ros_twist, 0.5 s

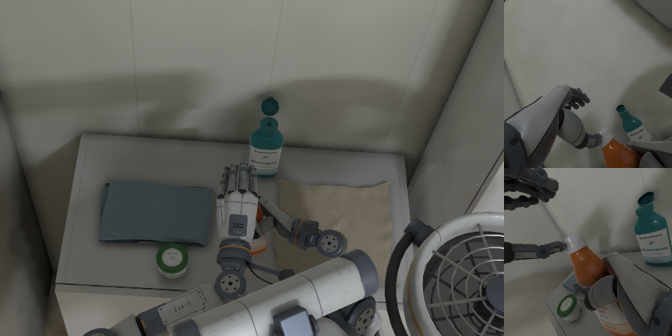R 395 -238 126, 48 81 -33, 88 -45 16, 3, tips 33 32 120, 22 53 125, 5 46 121, -12 45 120, -27 49 109. L 380 -260 267, 59 -63 -50, -35 36 -87, 68, tips 15 -6 124, 21 -89 126, 4 -89 125, -12 -90 122, -27 -91 109. Camera -162 386 1625, 35 -42 -83, -69 -72 8

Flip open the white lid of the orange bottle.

right_twist: {linear: {x: 0.000, y: 0.000, z: 0.000}, angular: {x: 0.00, y: 0.00, z: 0.00}}
right_gripper: {position: 0.000}
right_thumb: {thumb_x: 0.000, thumb_y: 0.000, thumb_z: 0.000}
right_index: {index_x: 0.000, index_y: 0.000, index_z: 0.000}
right_middle: {middle_x: 0.000, middle_y: 0.000, middle_z: 0.000}
right_ring: {ring_x: 0.000, ring_y: 0.004, ring_z: 0.000}
right_little: {little_x: 0.000, little_y: 0.000, little_z: 0.000}
left_twist: {linear: {x: -0.009, y: -0.006, z: -0.015}, angular: {x: 0.00, y: 0.00, z: 0.00}}
left_gripper: {position: 0.065}
left_thumb: {thumb_x: -0.001, thumb_y: 0.002, thumb_z: 0.000}
left_index: {index_x: 0.000, index_y: 0.000, index_z: 0.000}
left_middle: {middle_x: 0.000, middle_y: 0.000, middle_z: 0.000}
left_ring: {ring_x: 0.000, ring_y: 0.000, ring_z: 0.000}
left_little: {little_x: 0.000, little_y: 0.000, little_z: 0.000}
